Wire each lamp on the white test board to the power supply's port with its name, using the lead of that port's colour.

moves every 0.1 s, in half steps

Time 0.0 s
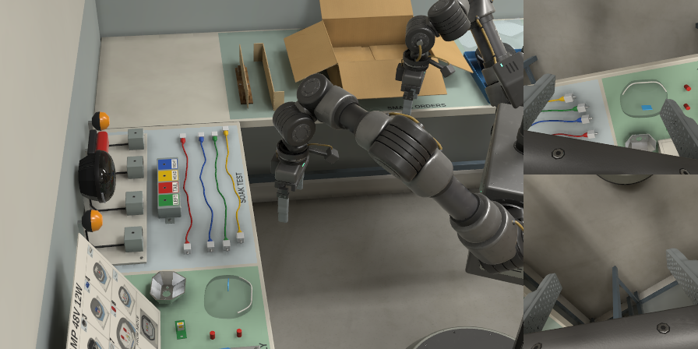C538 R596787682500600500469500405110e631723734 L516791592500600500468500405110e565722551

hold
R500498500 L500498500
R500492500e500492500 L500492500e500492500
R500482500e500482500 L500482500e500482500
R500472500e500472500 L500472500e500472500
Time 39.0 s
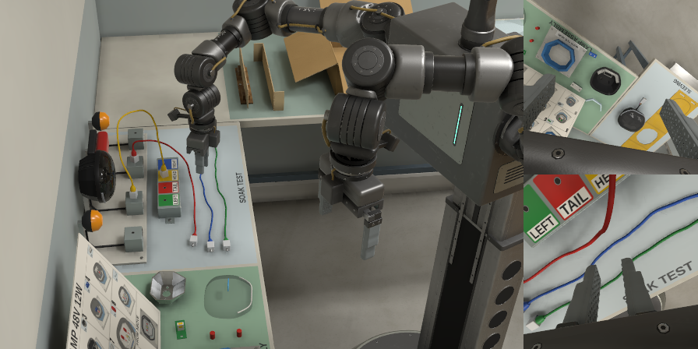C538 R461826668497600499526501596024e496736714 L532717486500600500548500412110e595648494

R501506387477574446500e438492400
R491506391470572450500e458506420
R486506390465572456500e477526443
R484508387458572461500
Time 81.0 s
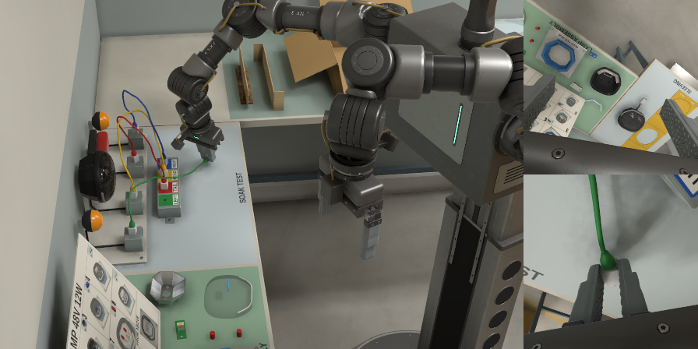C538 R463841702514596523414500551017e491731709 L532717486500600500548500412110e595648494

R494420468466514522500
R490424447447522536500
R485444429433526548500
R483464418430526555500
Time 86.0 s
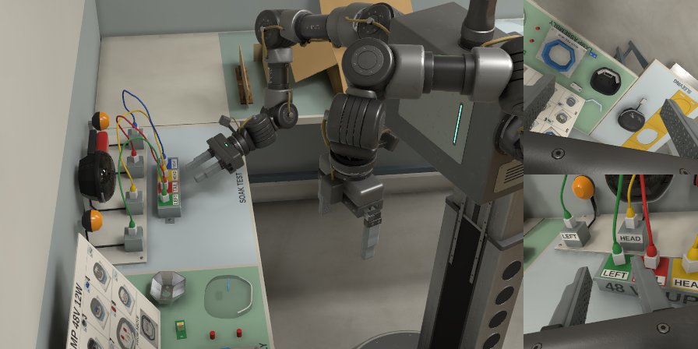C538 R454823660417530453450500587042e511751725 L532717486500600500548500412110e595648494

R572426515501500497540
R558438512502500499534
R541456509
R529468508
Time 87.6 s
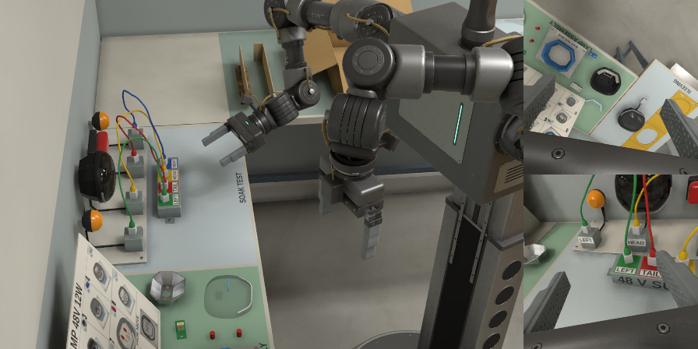C538 R468809663417531453450500587090e517741734 L532717486500600500548500412110e595648494

done
